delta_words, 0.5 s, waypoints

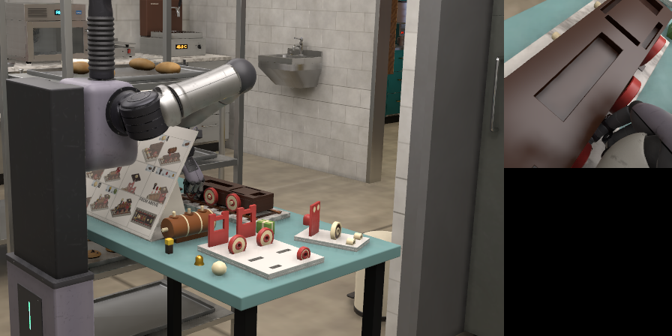R -162 571 2172, -18 87 47, 63 47 -62, 18, tips 12 18 104, 12 60 105, 5 38 53, -8 36 48. Base. Camera 615, 1 22 97, 100 -2 0

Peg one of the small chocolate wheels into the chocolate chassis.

R right 1 away 1 tipaway 0 open 6t501495500i500505500m500500500r500499500 B500500500
